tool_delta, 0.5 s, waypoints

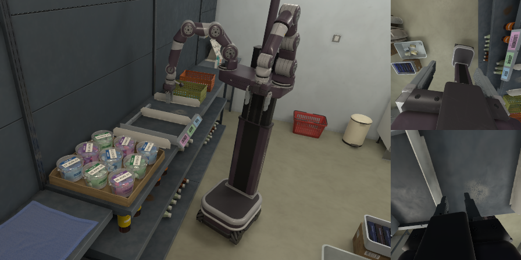R -112 789 1809, 0 100 -1, 28 1 96, 40. L 356 563 1319, 0 100 0, -80 0 61, 94. Base. Camera 905, 4 49 87, 100 -9 0

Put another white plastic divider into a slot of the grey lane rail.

R516709506499499496500 L500501500500500500500 B500500500
